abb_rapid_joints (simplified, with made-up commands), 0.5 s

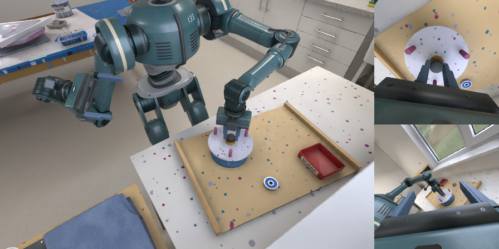R joints -9 22 66 139 -62 90 -4, 277 -305 352, 66 75 -7, 67 -62 -41, 110. L joints 82 19 -93 96 -98 85 -151, 428 24 109, 0 0 -100, 75 66 0, 31. Torso joints 395. Base. Camera 809 -357 722, -62 33 -72, 52 85 -6
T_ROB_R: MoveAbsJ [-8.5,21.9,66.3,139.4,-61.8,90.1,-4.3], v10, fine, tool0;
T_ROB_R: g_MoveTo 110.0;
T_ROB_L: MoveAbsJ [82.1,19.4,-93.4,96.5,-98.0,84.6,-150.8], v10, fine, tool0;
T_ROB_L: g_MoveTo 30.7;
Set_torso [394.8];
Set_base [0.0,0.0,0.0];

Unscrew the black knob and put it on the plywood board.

T_ROB_R: MoveAbsJ [-8.5,21.9,66.2,139.4,-61.8,90.0,-4.3], v10, fine, tool0;
T_ROB_L: MoveAbsJ [80.0,19.6,-91.0,96.7,-99.9,86.5,-96.8], v20, fine, tool0;
T_ROB_L: g_MoveTo 19.7;
Set_base [-0.2,0.0,0.0];
